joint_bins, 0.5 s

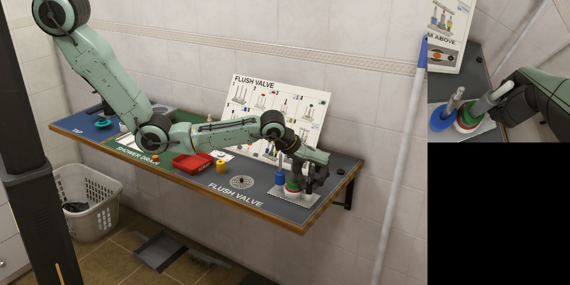R joints 39 23 77 10 -64 -19, 625 -369 69, 1 -2 -100, 93 -37 2, 12, tips 21 40 149, 31 71 150, 8 70 150, -14 51 68. Torso joints 776. Base. Camera -185 -1135 802, 46 75 -47, 84 -55 -6

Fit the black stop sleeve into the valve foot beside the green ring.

128 128 127 128 129 128 30 128 119 130 129 133 129 128 133 130 128 128 128 128 128 128 128
